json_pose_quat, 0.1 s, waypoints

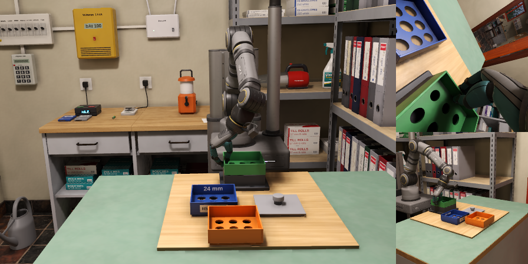R 403 -59 75, -24 13 -96, -2 -99 -13, 0, tips 14 35 104, 19 44 104, 7 45 105. Base. Camera 1548 -87 467, -97 -4 -25, -4 100 -3
{"arm": {"position": [0.403, -0.059, 0.075], "rotation": [0.065, -0.990, 0.000, 0.123], "gripper": 0.000, "thumb": [0.014, 0.035, 0.104], "index": [0.019, 0.044, 0.104], "middle": [0.007, 0.045, 0.105]}, "base": [0.000, 0.000, 0.000]}

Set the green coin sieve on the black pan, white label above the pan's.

{"arm": {"position": [0.401, -0.061, 0.075], "rotation": [0.062, -0.992, -0.003, 0.112], "thumb": [0.017, 0.065, 0.087], "index": [0.016, 0.028, 0.096], "middle": [0.004, 0.035, 0.100]}, "base": [0.001, 0.000, 0.000]}
